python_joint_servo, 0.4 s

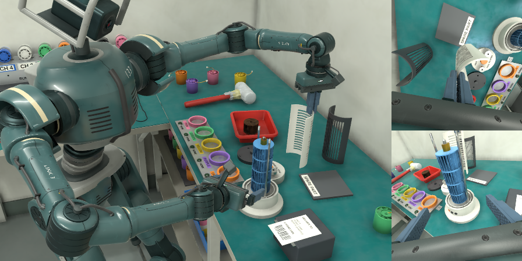R joints 77 24 -102 94 -33 17 -76, 434 125 149, 0 93 -36, 100 0 0, 110. L joints 99 67 -90 77 -88 99 -30, 483 473 237, -1 0 -100, -64 -77 0, 4. Torso joints 405. Base. Camera 867 -685 871, -50 70 -52, 82 57 -2
right.servo_j([1.340, 0.423, -1.775, 1.641, -0.578, 0.297, -1.331])
right.gripper.move(0.110)
left.servo_j([1.722, 1.163, -1.573, 1.340, -1.543, 1.726, -0.518])
left.gripper.move(0.004)
torso.move(0.405)
base.move(0.000, 0.000, 0.000)

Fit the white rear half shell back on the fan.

right.servo_j([1.335, 0.423, -1.774, 1.639, -0.579, 0.297, -1.334])
left.servo_j([1.721, 0.998, -1.520, 1.395, -1.518, 1.776, -0.301])
torso.move(0.406)
